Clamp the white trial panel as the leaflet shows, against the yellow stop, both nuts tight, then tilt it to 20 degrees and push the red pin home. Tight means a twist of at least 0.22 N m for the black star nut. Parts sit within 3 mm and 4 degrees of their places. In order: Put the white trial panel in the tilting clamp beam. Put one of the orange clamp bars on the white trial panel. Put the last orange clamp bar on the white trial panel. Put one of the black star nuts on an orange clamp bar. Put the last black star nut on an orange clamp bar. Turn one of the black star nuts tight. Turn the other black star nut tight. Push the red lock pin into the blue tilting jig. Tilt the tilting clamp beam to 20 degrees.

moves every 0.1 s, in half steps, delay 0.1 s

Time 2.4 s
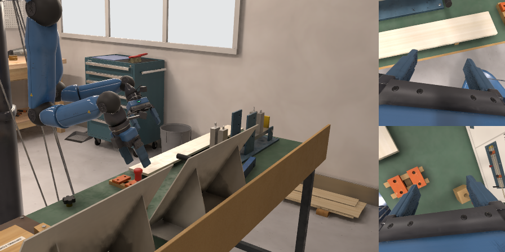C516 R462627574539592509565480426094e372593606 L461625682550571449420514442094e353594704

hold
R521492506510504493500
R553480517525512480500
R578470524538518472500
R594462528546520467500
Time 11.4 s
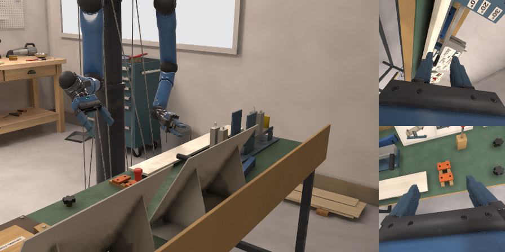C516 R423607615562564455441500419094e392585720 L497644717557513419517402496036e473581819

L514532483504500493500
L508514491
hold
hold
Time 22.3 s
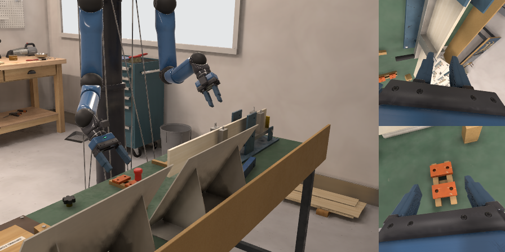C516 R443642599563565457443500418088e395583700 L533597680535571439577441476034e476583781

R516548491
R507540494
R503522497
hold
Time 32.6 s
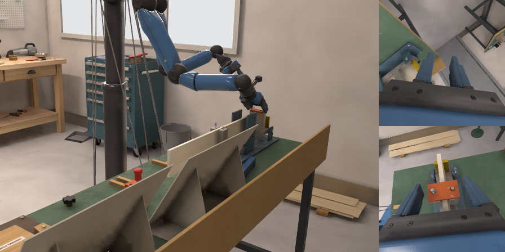C516 R587612724543564563583501444080e489572722 L580597807567571478573441534034e470583845

R500416500
R500410500
R500422500
R498444501
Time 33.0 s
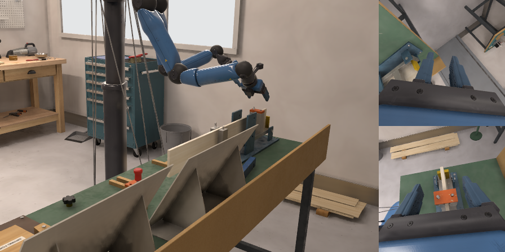C516 R587593724543564563582500443080e491571721 L580597807567571478573441534034e470583845

R500470500
hold
hold
hold
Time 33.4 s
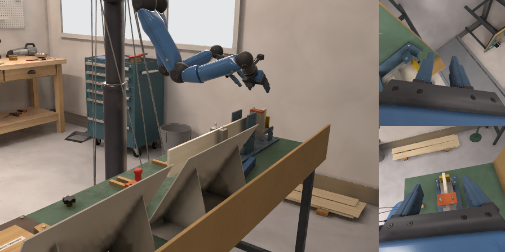C516 R587588724543564563582500443080e492571721 L580597807567571478573441534034e470583845

hold
B499498499
B499494498
B498490496
B497486493
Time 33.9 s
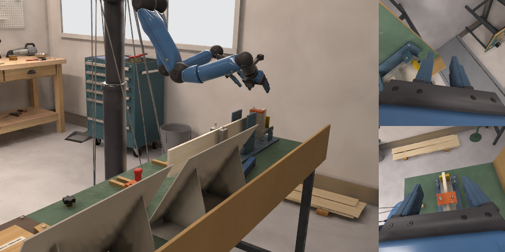C516 R586588722543564563582500443080e491571718 L579597805567571477573441534034e469583842

B496482491
B495478490
B494475489
B493472487
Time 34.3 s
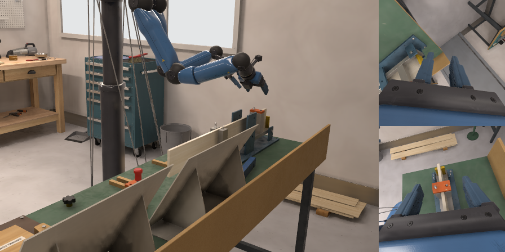C516 R581588709545564562581500441080e486571707 L577597792566571475574441532034e468583832

B493469485
B492465483
B491462482
B490460481
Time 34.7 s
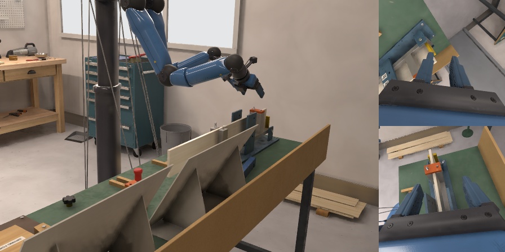C516 R572588688548564560578500437080e476571690 L572597771565571472576441528034e465583815

B490457480
B489454479
B488452477
B488451476
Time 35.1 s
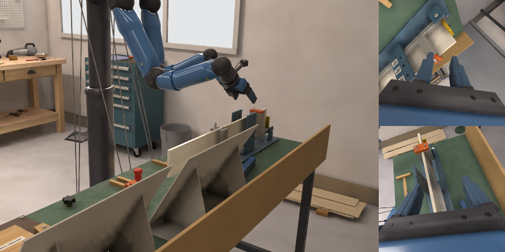C516 R559588660552564556573500432080e462571667 L564597743563571468578441523034e460583793

B488450476
B487449476
B487447475
B487446475
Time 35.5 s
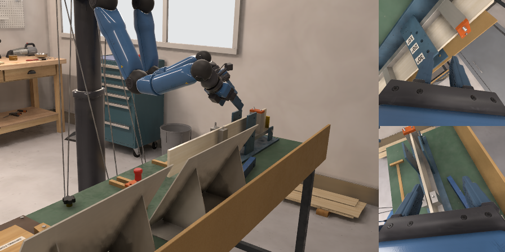C516 R541588628556564552568500427080e445571643 L552597711560571464579441517034e452583768

B487447475
B487447474
B487447475
B487447475
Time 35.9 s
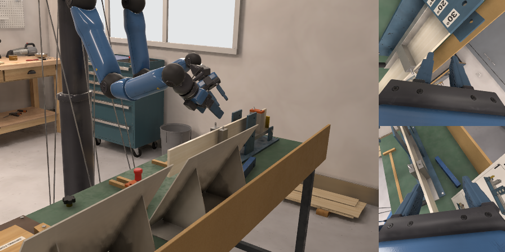C516 R519588596560564548562500422080e425571619 L537597678557571459580441511034e442583744

B487448475
B488450476
B488451477
B489452478
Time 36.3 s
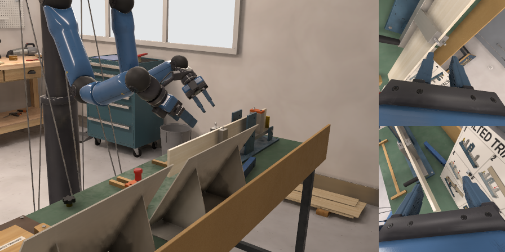C516 R496588568563564543556500417080e404571598 L520597648554571455581441505034e430583721

B489454479
B490457479
B490460480
B491462482
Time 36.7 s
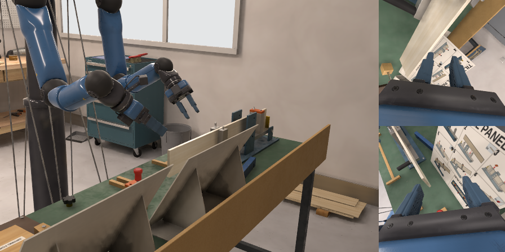C516 R474588545566564539550500414080e386571581 L504597623551571451581441499034e419583702

B491465484
B493468485
B494471486
B494475488
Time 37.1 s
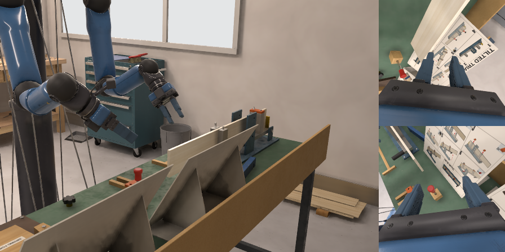C516 R459588530568564536547500411080e374571571 L491597606549571449581441496034e412583692

B495479490
B496483492
B497486494
B497490495
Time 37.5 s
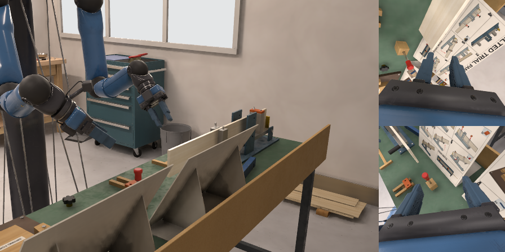C516 R446588519569564534543500410080e362571563 L482597594547571447581441493034e405583681

B499494497
hold
hold
hold
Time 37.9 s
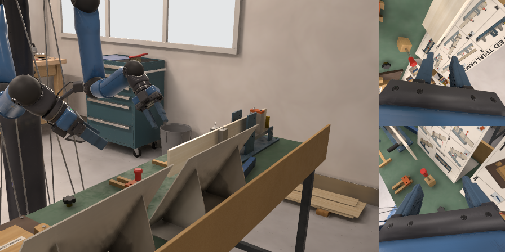C516 R444588516569564533543500410080e361571562 L479597592547571447581441493034e404583680

hold
hold
hold
L485514500514518483540
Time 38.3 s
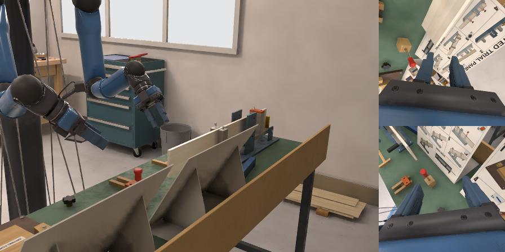C516 R444588517569564533543500410080e361571562 L480597592547571447581441493034e404583680

L471532500529536466540
L461546501541548454540
L456552501549556448540
L454552501552560445530
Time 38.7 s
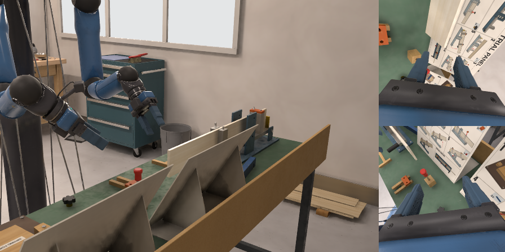C516 R444588516569564533543500410080e361571562 L473605592551570450555429456065e398584685

L452552502553560446500
L452554502555558448500
L454554501557558447500
L454554501558558449500
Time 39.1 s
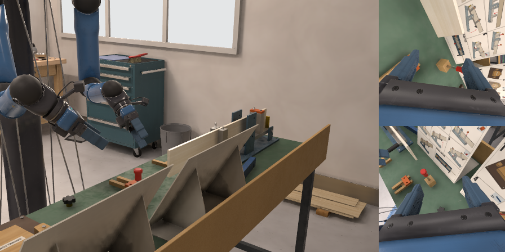C516 R444588517569564533543500410080e361571562 L463616592558567454496446416088e394585691

L456556501557556454500
L466566498549546460500
L480576496539534469500
L494568493522520483500
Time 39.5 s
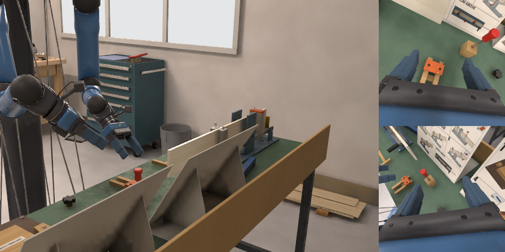C516 R444588517569564533543500410080e361571562 L455631592564564457451491413088e394585692

L502550493509508495500
L503528497502502499500
hold
hold
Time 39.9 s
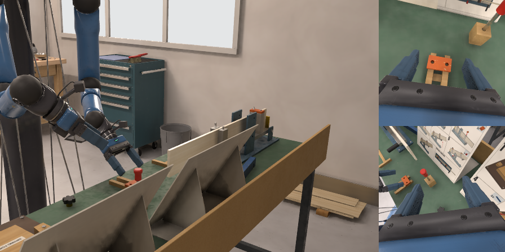C516 R444588516569564533543500410080e361571562 L455640591564564458445500416088e394585690

hold
L507516496
L515532489501502502500
L515536487
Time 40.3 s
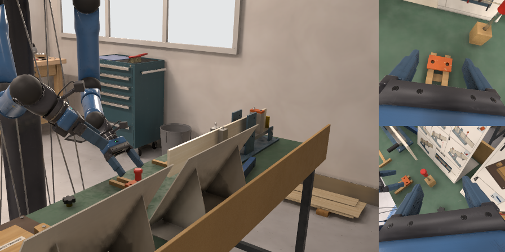C516 R444588517569564533543500410080e361571562 L456643590564564458445500416088e395585688

L512534490500502500500
L507530494
L504524499
L501514502
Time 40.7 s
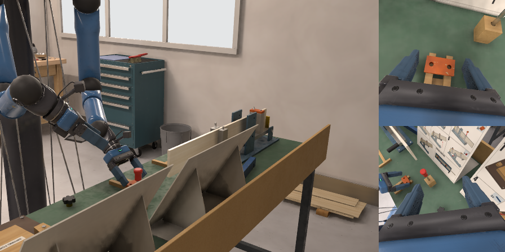C516 R444588516569564533543500410080e361571562 L458650588563564457444500417088e397584684

hold
hold
L500498500500500500463
hold
